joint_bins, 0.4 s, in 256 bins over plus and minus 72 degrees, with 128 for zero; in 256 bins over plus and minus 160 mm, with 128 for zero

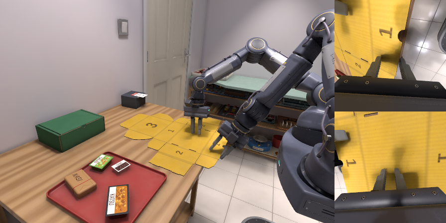R joints 0 62 26 76 -35 61 -52, 524 -24 800, -14 18 -97, 99 1 -14, 20. L joints -73 65 -46 127 -30 0 -14, 396 70 789, 46 18 -87, -88 0 -47, 44. Torso joints 468. Base. Camera 282 750 1226, 43 -82 -38, -88 -48 4

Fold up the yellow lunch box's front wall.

128 129 128 128 128 127 128 47 143 104 137 121 121 148 114 101 128 128 128 128
